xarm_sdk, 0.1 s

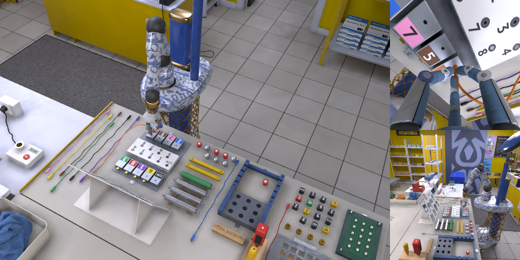R 384 127 903, 3 -5 -100, 50 -86 6, 9, tips 0 -11 146, 11 6 146, -12 6 146. Base. Camera 1536 928 2382, -62 -29 -72, -46 88 4
arm.set_servo_cartesian([383.6, 127.0, 902.7, 176.6, -0.2, 30.1])
arm.set_gripper_position(52)
arm.move_thumb(0.0, -10.6, 146.3)
arm.move_index(11.4, 6.2, 145.8)
arm.move_middle(-11.9, 6.1, 145.7)
base.move(0.0, 0.0, 0.0)

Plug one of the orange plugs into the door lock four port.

arm.set_servo_cartesian([380.4, 132.5, 922.5, 176.6, -0.1, 30.1])
arm.set_gripper_position(73)
arm.move_thumb(0.0, -13.6, 146.3)
arm.move_index(12.4, 6.6, 145.8)
arm.move_middle(-13.1, 6.5, 145.7)
base.move(0.0, -0.1, 0.0)
